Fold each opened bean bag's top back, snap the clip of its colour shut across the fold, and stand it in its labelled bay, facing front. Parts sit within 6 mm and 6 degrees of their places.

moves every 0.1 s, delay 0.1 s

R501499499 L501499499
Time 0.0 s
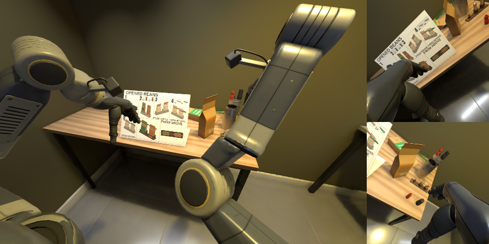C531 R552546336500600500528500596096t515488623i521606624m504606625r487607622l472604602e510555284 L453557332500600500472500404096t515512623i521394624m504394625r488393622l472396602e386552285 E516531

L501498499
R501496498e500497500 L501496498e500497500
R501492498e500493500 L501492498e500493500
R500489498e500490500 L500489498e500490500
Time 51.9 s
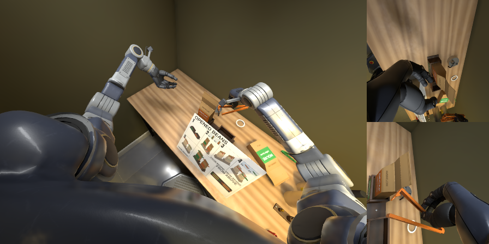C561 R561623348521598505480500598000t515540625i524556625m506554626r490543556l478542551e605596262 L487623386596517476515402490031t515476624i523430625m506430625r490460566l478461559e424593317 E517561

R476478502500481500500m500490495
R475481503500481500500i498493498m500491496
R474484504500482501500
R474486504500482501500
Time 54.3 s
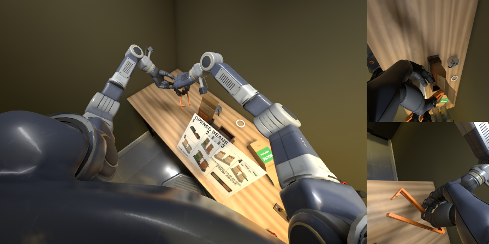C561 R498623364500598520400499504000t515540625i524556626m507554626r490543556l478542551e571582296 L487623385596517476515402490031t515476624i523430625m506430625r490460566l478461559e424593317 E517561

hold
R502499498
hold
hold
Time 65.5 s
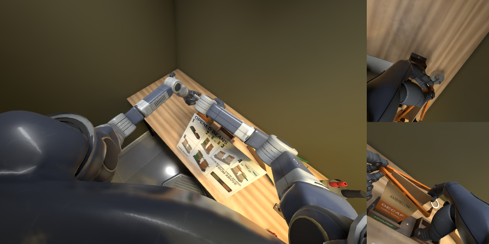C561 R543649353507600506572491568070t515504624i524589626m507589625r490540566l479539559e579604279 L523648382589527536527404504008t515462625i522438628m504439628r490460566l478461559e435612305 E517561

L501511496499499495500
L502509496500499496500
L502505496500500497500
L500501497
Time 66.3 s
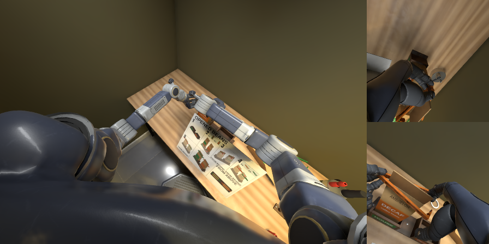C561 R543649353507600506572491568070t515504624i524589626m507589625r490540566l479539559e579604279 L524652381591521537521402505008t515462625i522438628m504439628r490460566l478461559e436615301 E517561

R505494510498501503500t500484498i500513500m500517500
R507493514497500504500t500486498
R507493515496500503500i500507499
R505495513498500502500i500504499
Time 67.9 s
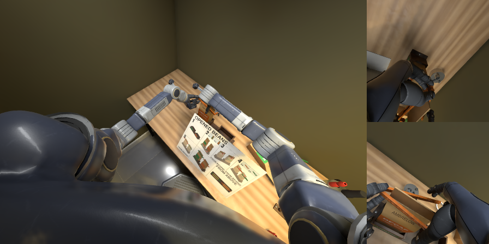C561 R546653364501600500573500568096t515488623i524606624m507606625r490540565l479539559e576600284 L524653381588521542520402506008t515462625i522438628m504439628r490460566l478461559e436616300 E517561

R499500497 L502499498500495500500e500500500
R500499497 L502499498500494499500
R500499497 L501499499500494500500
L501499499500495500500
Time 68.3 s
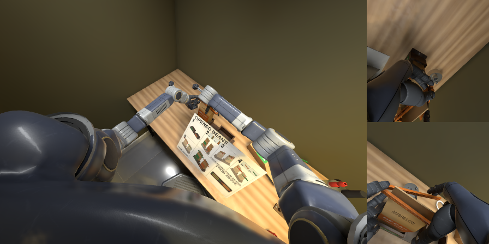C561 R545653363500600500573500568096t515488623i524606624m507606625r490540566l479539559e576601283 L525653381585521549519402508008t514462625i522438628m504439628r490460566l478461559e437617299 E517561

R499499498 L501500498500497500500
L501500498500498500500
hold
L500499499
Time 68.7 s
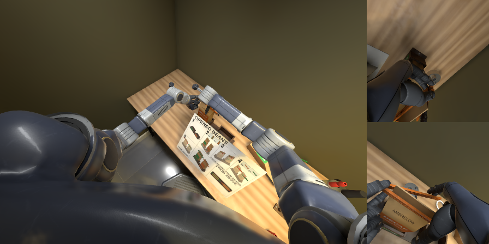C561 R545653363500600500573500568096t515488623i524606624m507606625r490540566l479539559e576601283 L525653381583521552519402509008t514462625i522438628m504439628r490460566l478461559e437617298 E517561

hold
Rr500500501
hold
L499499499
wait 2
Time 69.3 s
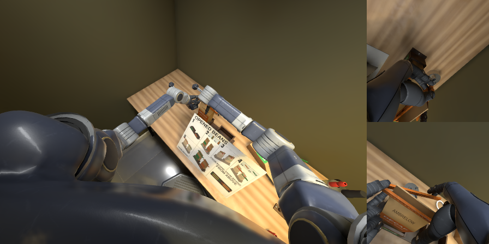C561 R545653363500600500573500568096t515488623i524606624m507606625r490540567l479539559e576601283 L525653381583521552519402509008t514462625i522438628m504439628r490460566l478461559e437617298 E517561

L500500499
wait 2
Rr500500499
Rt502510502i498500500m497492501
Rt503518503i498493502m497490501
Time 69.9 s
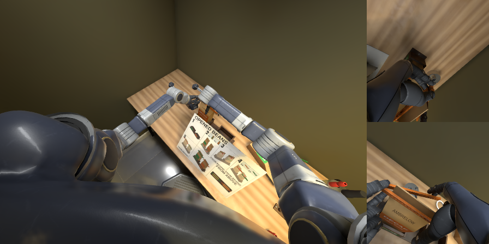C561 R545653363500600500573500568096t515488623i524606624m507606625r490540566l479539559e576601283 L525653381583521552519402509008t514462625i522438628m504439628r490460566l478461559e437617298 E517561

Rt503522504i500490503m497490501
Rt502520502i502490503m498494502
Rt502520500i502490502m498495502
Rt502520499i501490502m499494502
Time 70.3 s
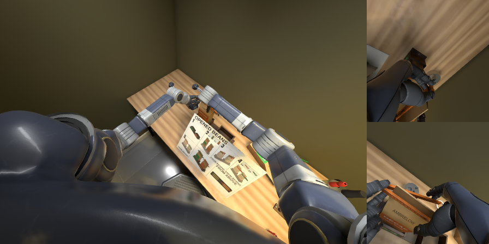C561 R545653363500600500573500568067t518513627i524596627m503594627r490540566l479539559e576601283 L525653381583521552519402509008t514462625i522438628m504439628r490460566l478461559e437617298 E517561

Rt502518498i500490501m500493501
Rt502517498i499490501m500493501
Rt501518496i499490500m500492500
Rt500519496i499490500m500492500
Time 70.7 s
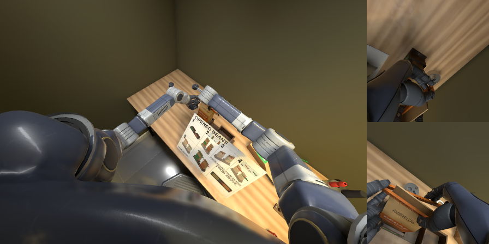C561 R545653363500600500573500568040t520529626i524582629m502586629r490541566l479539559e576601283 L525653381583521552519402509008t514462625i522438628m504439628r490460566l478461559e437617298 E517561

Rt499519496i499490500m501492500
Rt498519495i499490499m501493500
Rt497519495i499490499m501493500
Rt498519495i499490498m500493499
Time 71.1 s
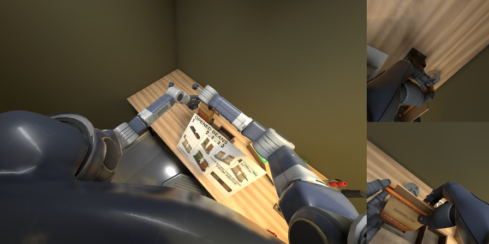C561 R545653363500600499573500569024t518534626i522569629m503576629r490541565l479539559e576600284 L525653381583521552519402509008t514462625i522438628m504439628r490460566l478461559e438617299 E517561

Rt499517495i499490498m500493499r500500501
Rt499515495i499491497m500493499
Rt499512496i499491497m501493499
Rt499509497m501493499
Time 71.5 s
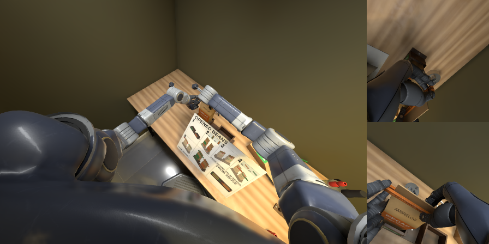C561 R545652363500600500573500569012t517537626i521560627m503567628r490541565l479539559e576600284 L525653381583521552519402509008t514462625i522438628m504439628r490460566l478461559e438617299 E517561

Rt499508497i500493498m500493499 L499499499t498498499i500505499m500507498
Rt499507498m500493499 Lt499499500i500502500m500503499
Rt499508497m500493498 Lt500499500i500499500m500499500
Rt499509497m501492498 L496498496t500500499i499497500m500497500
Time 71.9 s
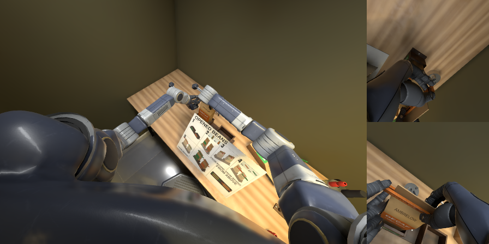C561 R545652363500600500573500568009t517536626i522559626m503560627r490541565l479539559e576600284 L525653381583521552519402509010t514465626i522439628m504440628r490460566l478461559e437617299 E517561

L491497493t501501500i499496500m500496500
L484495489t500503500i499495500m500496500
Rt498507498 L478494485t500509500i500494499m500493499
Rt497511497 L477493484t500512499i501493498m501492498e489507479
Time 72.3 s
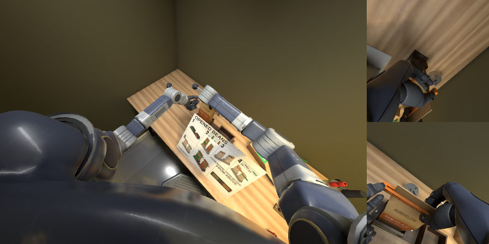C561 R545653363501600500573500568009t517535625i522559626m504558627r490541565l479539559e576600284 L519651378583521552519402509017t514466626i521434628m504435628r490460566l478461559e434620291 E517561

Rt497515496 L481494486t501509499i502496498m502495498
Rt496518494i500494498 L489496492m502499498
Rt496519494 L497499496i502501500
Rt495519493 Li501501500
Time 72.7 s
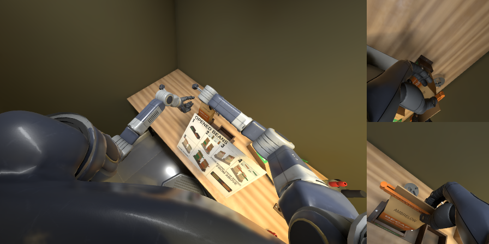C561 R545653363501600500573500568008t516535626i522558626m504558628r490541565l479539559e576600284 L512649374583521552519402509032t515476625i523429625m506430626r490460566l478461559e432622286 E517561

hold
hold
hold
Rt496503499i500496499m500496499
Rt499501500i500499500m500499500
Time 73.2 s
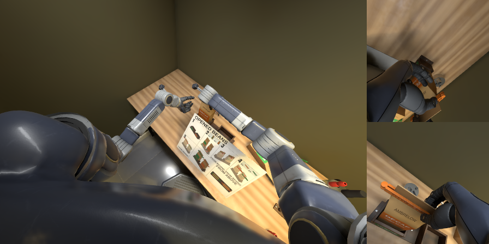C561 R545652363501600500573500568008t515536625i522559626m504559628r490541565l479539559e576600284 L512650373583521552519402509031t515476625i524430626m506430625r490460566l478461559e432622286 E517561

Rt500499500i500501500m500501500r500500501
R501501498t502499500i499503500m500503500r500500501
Rt501498499i499504499m500504499 L500499499
Rt500495499i500505500m500505499
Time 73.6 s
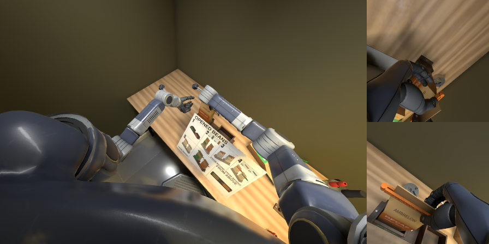C561 R545653363501600500573500568013t515533626i522561626m504561628r490541565l479539559e576600284 L512650373583521552519402509031t515476625i524430626m506430625r490460566l478461559e432622286 E517561

Rt500488499i501512500m501511499
Rt500487499i501513500m501512499
Ri501508499m502509498r500499502
Rt500496500m501504499
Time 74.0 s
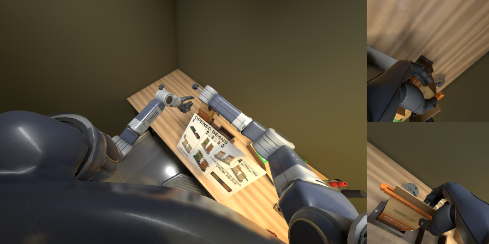C561 R545653363501600500573500568037t515521625i523573626m505573626r490541565l479539559e576600284 L512650373583521552519402509031t515476625i524430626m506430625r490460566l478461559e432622286 E517561

Ri501500500
Rr500500502
Rt500501500
R500499498
R500494498m501499500
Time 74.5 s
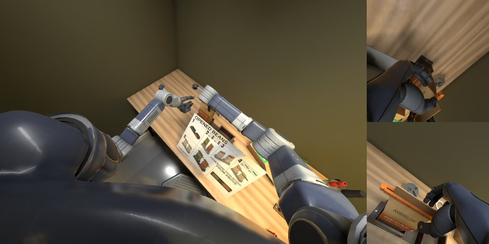C561 R545652363501600500573500568041t515519625i524574626m506575626r490540566l479539559e576600284 L512650373583521552519402509031t515476625i524430626m506430625r490460566l478461559e432622286 E517561

R501485499
R501476499
R500470498r500500499e504488508
R500468498
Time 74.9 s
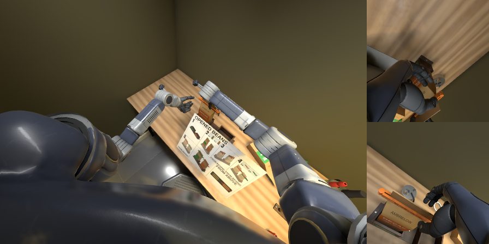C561 R545643363500600500573500568040t515519625i524574626m507574625r490540567l479539559e578598285 L512650373583521552519402509031t515476625i524430626m506430625r490460566l478461559e432622285 E517561

R500472499
R500479499
R500489499
hold
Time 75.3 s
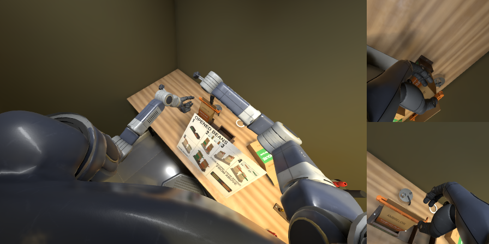C561 R545634363500600500573500568040t515519625i524574626m507574625r490540566l479539559e578595287 L512650373583521552519402509031t515476625i524430626m506430625r490460566l478461559e432622285 E517561

hold
Ri500501500
Rt500495500i500506501m500503500r500500502
Rt500485501i499515501m499512501r499500518l501498509
Rt500475500i498524500m498523501r498514542l500503531
Rt501475498i497523498m498527500r497551551l496531547
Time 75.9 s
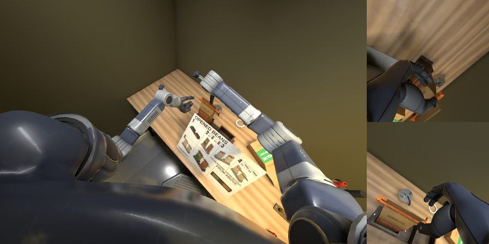C561 R545634363500600500573500568059t515509626i523585627m506582626r490538578l479537565e578595287 L512650373583521552519402509031t515476625i524430626m506430625r490460566l478461559e432622285 E517561

Rt501483497i498513498m498520498r498564534l493562533
Ri499507498r500545511l493554512
Rt500497499r500522499l498530496
Rm500501500r500509499l500511495
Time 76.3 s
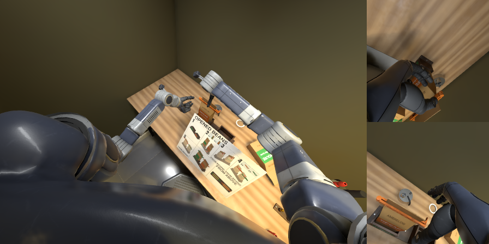C561 R545634363500600500573500568096t515488623i521605624m504606625r488602622l472597606e578595287 L512650373583521552519402509031t515476625i524430626m506430625r490460566l478461559e432622285 E517561

Rr500505499l500507496
R500499499t500511501i500495501m500493500r500494499l500496502
R498500501500498500500t500517501i500488501m500487500r500488500l500489505
R496501503500496500500t500516501i500487501m500487500r500488500l500489504
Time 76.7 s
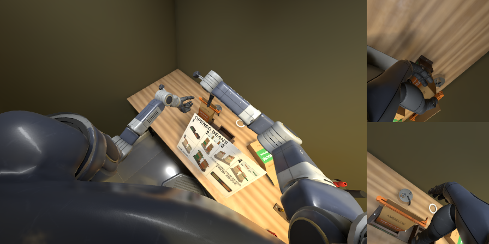C561 R545634363501600500573500568093t515494624i521602625m504602625r488602622l473597606e578594287 L512650373583521552519402509031t515476625i524430626m506430625r490460566l478461559e432622285 E517561

R496502503500495500500t500514500i500488500m500487500r500488500l500489502
R496502503500495500500t500514500i500489500m500488500r500488500l500487500
R496502503500495500500t500513500i500489500m500488500r500488500
R496502503501495500500t500504500i500489500m500488500r500488500
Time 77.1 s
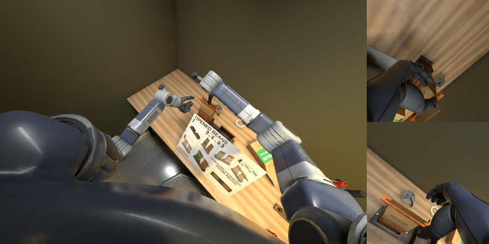C561 R543635365501600500568500574057t515513624i521585626m504585625r488586622l473580609e578594287 L512650373583521552519402509031t515476625i524430626m506430625r490460566l478461559e432622285 E517561

R496501502501495500500t500502500i500494500m500495500r500495500
R496501502500495501500t500502500i500495500m500495500r500495500
R496502503500495501500i500497500
R496501503500496500500t500504500i500497500m500498500
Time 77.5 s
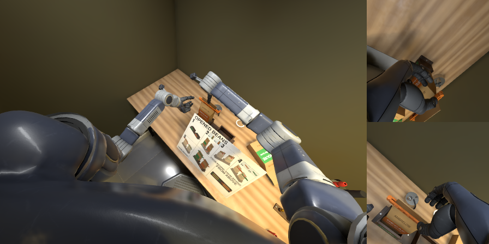C561 R541637367500600500561500579042t515518624i521576626m504576625r488576622l473577609e578594287 L512650373583521552519402509031t515476625i524430626m506430625r490460566l478461559e432622285 E517561

Rt499500500
R499499499501499500500t499500500
R500500499m500499500
hold
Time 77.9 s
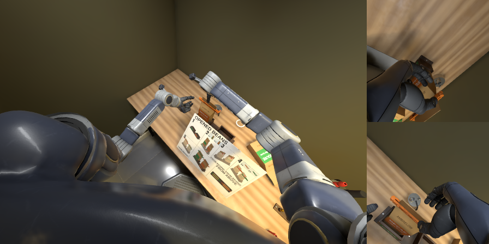C561 R540637367500600500559500581041t515519624i521574626m504575625r488575622l473577609e578594287 L512650373583521552519402509031t515476625i524430626m506430625r490460566l478461559e432622285 E517561

R501502499
R500508499
R500515499e499502499
R500520499
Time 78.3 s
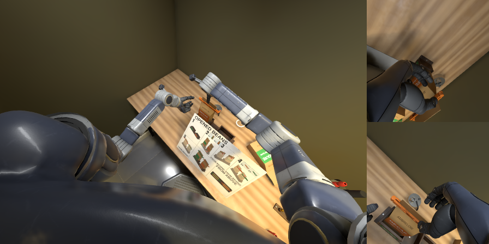C561 R540640368500600500559500580040t515519624i521574626m504574625r488575622l473577609e577595287 L512650373583521552519402509031t515476625i524430626m506430625r490460566l478461559e432622285 E517561

R500520499500499500500
R499516498
R500510498
R501505499
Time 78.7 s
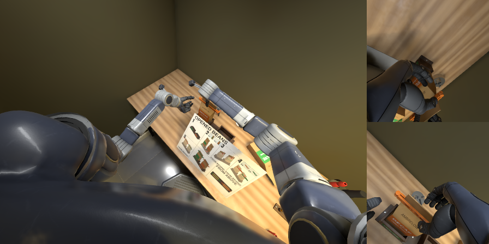C561 R540647368500600500558500581040t515519624i521574626m504574625r488575622l473577609e576597286 L512650373583521552519402509031t515476625i524430626m506430625r490460566l478461559e432622285 E517561

hold
hold
Rt500501500i500498500m500499500r500498500l500497500
Rt500505500i500494500m500495500r500495500l500494500
Rr500495500l500494500
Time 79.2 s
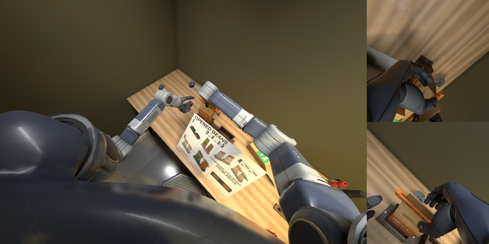C561 R540648368500600500559500581039t515520624i521573626m504573625r488574622l473576609e576598286 L512650373583521552519402509031t515476625i524430626m506430625r490460566l478461559e432622285 E517561

Rt500504500i500494500m500495500r500495500l500495500
R500499498t500504500i500494500m500495500r500495500l500495500
Rt500504500i500494500m500495500r500495500l500495500
Rt500504500i500494500m500495500r500495500l500495500
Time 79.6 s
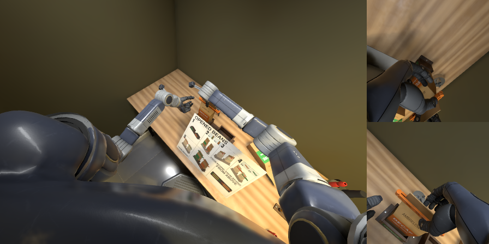C561 R540648368500600500559500581026t515525624i521565626m504567625r488567622l473568609e576598285 L512650373583521552519402509031t515476625i524430626m506430625r490460566l478461559e432622285 E517561

Rt500504500i500494500m500495500r500495500l500496500
Rt500505500i500494500m500495500r500495500l500496500
Rt500505500i500494500m500495500r500495500l500496500
Rt500505500i500494500m500495500r500495500l500496500
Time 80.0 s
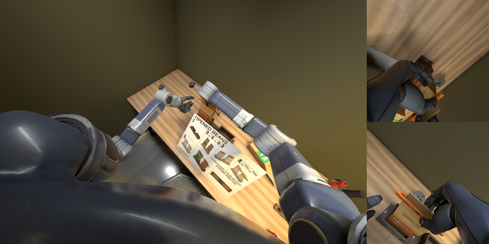C561 R540648368500600500559500581013t515530624i521558626m504560625r488561622l472563609e576598286 L512650373583521552519402509031t515476625i524430626m506430625r490460566l478461559e432622285 E517561

Rt500505500i500494499m500495500r500495500l500496500
Rt500505500i500498499m500495500r500494500l500496500
Rt500505500m500495500r500494500l500496500
Rt500505500m500496500l500496500
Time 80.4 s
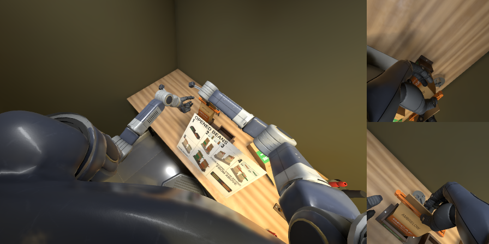C561 R540648368500600500559500581003t515536625i521553625m504554625r488554622l472558609e576598285 L512650373583521552519402509031t515476625i524430626m506430625r490460566l478461559e432622285 E517561

Rl500496500
Rt501510496i500493497m500498498r500496500l500494500
Rt503524489i499485494m500494496
Rt505535480i498479490m501491494
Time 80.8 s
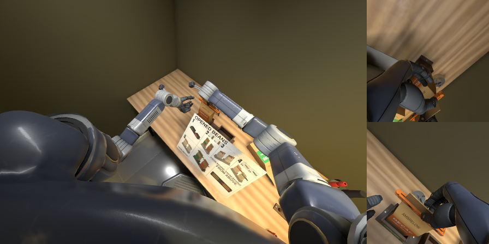C561 R540648368500600500559500581000t515540624i521554625m504552625r487549622l472552609e576598285 L512650373583521552519402509031t515476625i524430626m506430625r490460566l478461559e432622285 E517561

Ri498478490m501491495r501494497
Ri498478489m501490495r501493496
hold
Ri498477488r501495498
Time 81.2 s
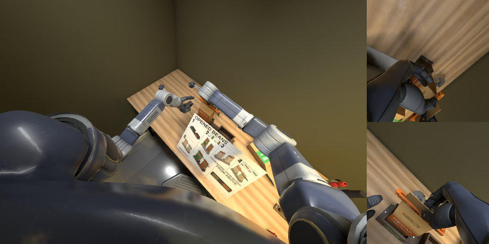C561 R540648368500600500559500581000t516541623i521554625m505551624r487547621l472550609e576598285 L512650373583521552519402509031t515476625i524430626m506430625r490460566l478461559e432622285 E517561

R501495499t503533481r501497499
R501491499
R500483499
R500476498
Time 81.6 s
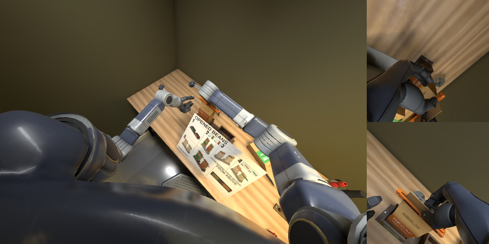C561 R540646367500600500559500581000t516541623i521553625m505550624r487547621l472550609e577597286 L512650373583521552519402509031t515476625i524430626m506430625r490460566l478461559e432622285 E517561

R501471497
R503470496e506488506
R509474490
R516480482
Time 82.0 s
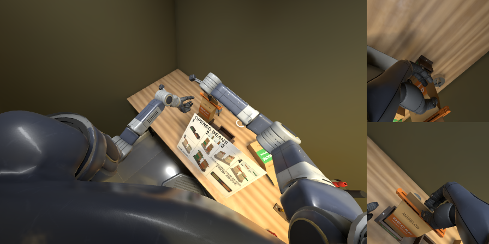C561 R541634367501600501559499581000t516541623i521553625m505550624r487547621l472550609e580593287 L512650373583521552519402509031t515476625i524430626m506430625r490460566l478461559e432622285 E517561

R523488472499501501500
R529494465
R533497462e530513469
R534498461e529512465
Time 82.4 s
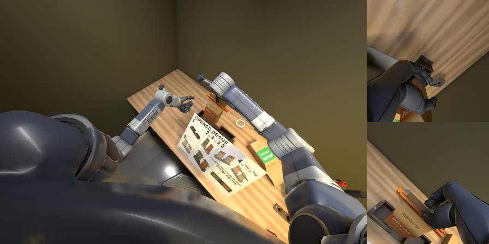C561 R551630354499600500559500581000t516541623i521553625m505550624r487547622l472550609e592598276 L512650373583521552519402509031t515476625i524430626m506430625r490460566l478461559e432622285 E517561

R532499461t502533482m500491495r501496498e525512463
R531499463e521511462
R527498468e516509466
R521498474e512506472
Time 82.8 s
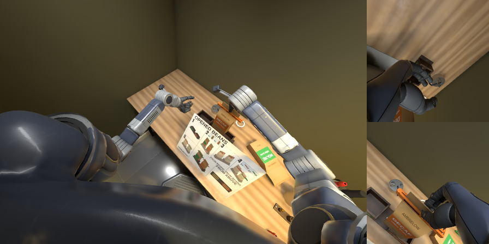C561 R565630338499600500559500581000t516541623i521553625m505550624r487546621l472550609e601604259 L512650373583521552519402509031t515476625i524430626m506430625r490460566l478461559e432622286 E517561

R512499484
R504499494
hold
hold
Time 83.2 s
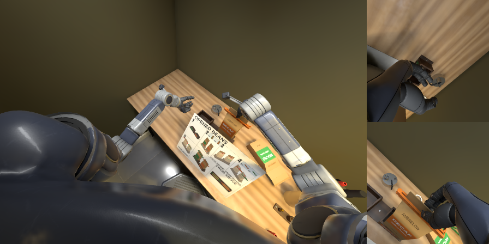C561 R570630333499600500559500581000t516541624i521553625m505550624r487546621l472550609e602605255 L512650373583521552519402509031t515476625i524430626m506430625r490460566l478461559e432622286 E517561

hold
hold
R500498498
hold
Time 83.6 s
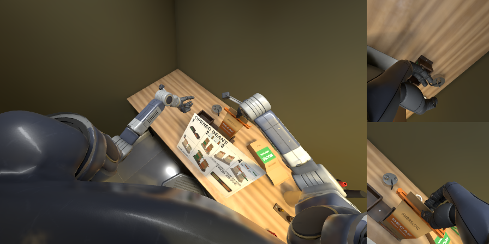C561 R570630333500600500559501581000t516541624i521553625m505550624r487546621l472550609e602605255 L512650373583521552519402509031t515476625i524430626m506430625r490460566l478461559e432622286 E517561

hold
Rt501533482i498476488m500492496
hold
hold
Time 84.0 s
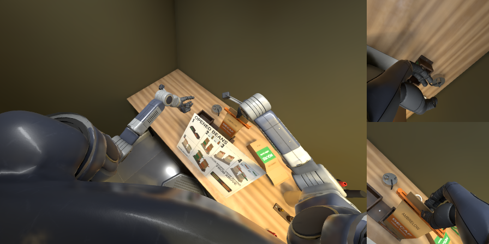C561 R570630333500600500559501581000t516541624i521553626m505550625r487546621l472550609e602605255 L512650373583521552519402509031t515476625i524430626m506430625r490460566l478461559e432622286 E517561

hold
R500501500
R500503501500499500500
R501504503500497500500
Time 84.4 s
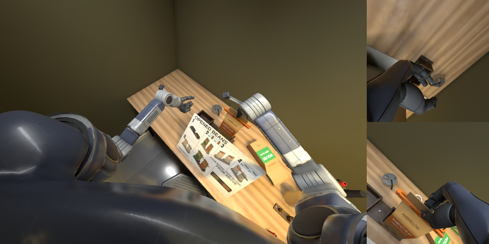C561 R570631334500600500559501581000t516541624i521553626m505550625r487546621l472550609e602605255 L512650373583521552519402509031t515476625i524430626m506430625r490460566l478461559e432622286 E517561

R502505503500497500500
R501504503500497500500
R501503502
hold
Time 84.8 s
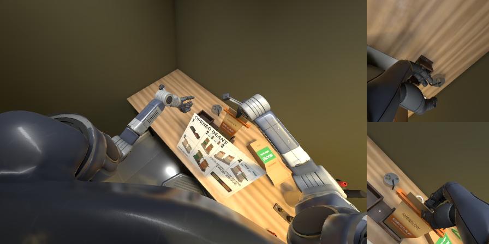C561 R571633335500600499555501583000t516541624i521553626m505550625r487546621l472550609e603605254 L512650373583521552519402509031t515476625i524430626m506430625r490460566l478461559e432622286 E517561

hold
hold
hold
R499499499
